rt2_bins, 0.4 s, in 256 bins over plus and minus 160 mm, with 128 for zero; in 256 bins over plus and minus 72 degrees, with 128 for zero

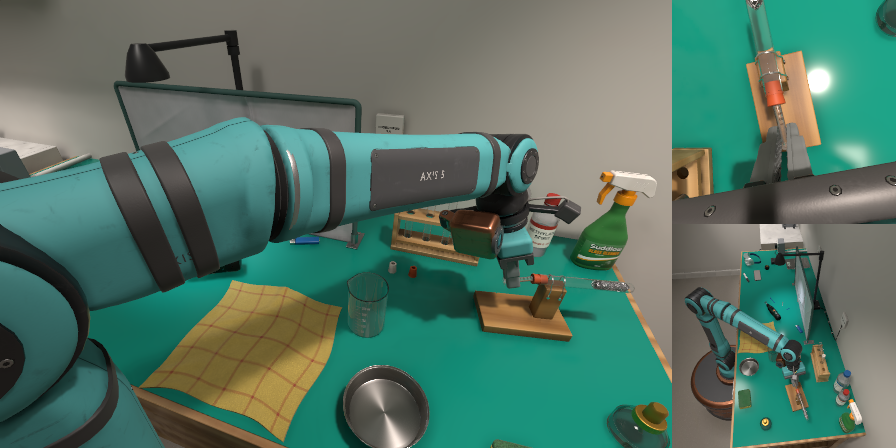R 519 -385 957, 6 -33 -94, -98 -19 0, 8. Camera 9 -238 1362, 78 28 -56, 33 -94 0

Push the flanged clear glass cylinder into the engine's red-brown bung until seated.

0 128 125 132 145 132 128 236
